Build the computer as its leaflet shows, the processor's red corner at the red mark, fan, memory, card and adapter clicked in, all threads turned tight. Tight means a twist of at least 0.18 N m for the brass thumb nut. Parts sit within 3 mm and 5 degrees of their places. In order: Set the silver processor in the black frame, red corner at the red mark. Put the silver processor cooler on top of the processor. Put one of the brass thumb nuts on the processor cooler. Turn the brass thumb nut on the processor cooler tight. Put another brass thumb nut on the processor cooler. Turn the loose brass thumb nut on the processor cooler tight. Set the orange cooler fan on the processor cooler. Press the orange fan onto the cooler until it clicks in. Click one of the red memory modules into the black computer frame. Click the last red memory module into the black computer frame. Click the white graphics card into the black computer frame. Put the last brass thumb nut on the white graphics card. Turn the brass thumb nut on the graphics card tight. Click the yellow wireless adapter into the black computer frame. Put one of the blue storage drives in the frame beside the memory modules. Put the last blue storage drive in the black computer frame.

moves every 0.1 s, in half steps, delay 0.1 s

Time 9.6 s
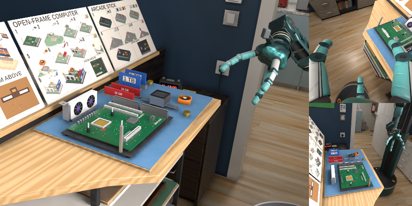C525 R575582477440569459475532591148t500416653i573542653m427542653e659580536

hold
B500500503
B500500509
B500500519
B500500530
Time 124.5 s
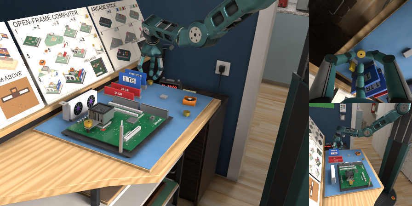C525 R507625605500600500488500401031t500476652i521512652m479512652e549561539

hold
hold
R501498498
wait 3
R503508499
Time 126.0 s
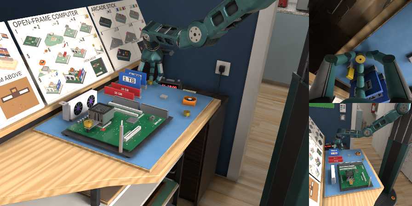C525 R508631604500600500488500401031t500476652i521512652m479512652e549561539

Rt500505500i496498500m504498500
hold
Rt500505500i496498500m504498500
Rt500505500i496498500m504498500
Rt500501500i496497500m504498500
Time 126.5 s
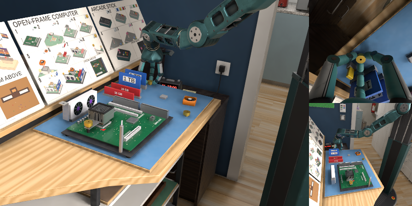C525 R508631604500600500488500401023t500481653i517510653m482510652e549561539

Rt500501499i498499499m501499499
Rt500505497i494496496m506497497
Rt500510495i489494493m511494494
Rt500512495i486492493m513492493
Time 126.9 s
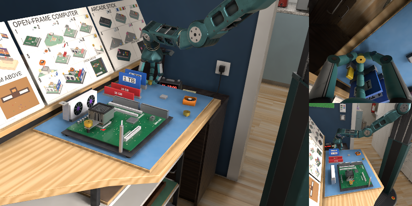C525 R508631604500600500488500401021t500482652i516509652m483510652e549561539

hold
Rt500510496
hold
hold
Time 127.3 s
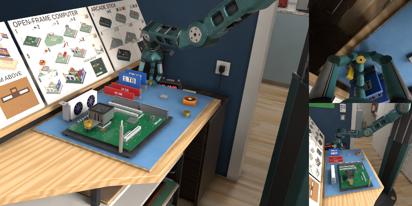C525 R508631604500600500488500401019t500483652i516509652m483510652e549561539

R500496500
R500484500e501484498
R500466500e501468498
R500450500e501460498
R501450498e502462496
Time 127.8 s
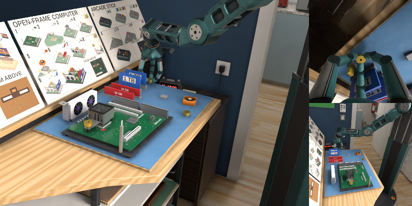C525 R508627604500600500488500401019t500483652i516509652m483510652e549558539

R500456500e501460498
R498462499e500460500
R500462500e500462500
R500464500e501462498
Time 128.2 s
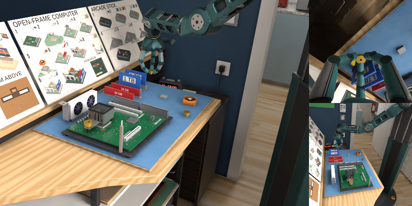C525 R508618604500600500488500401019t500483652i516509652m483510652e549549538

R500476500e497460501
Re497474501
hold
hold
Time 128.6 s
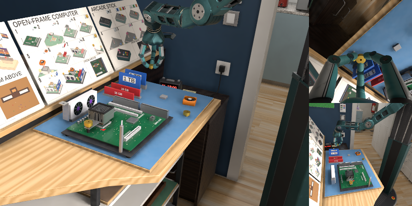C525 R508612604500600500488500401019t500483652i516509652m483510652e549542539

hold
hold
R499490490504500502500
R494480478507500504500
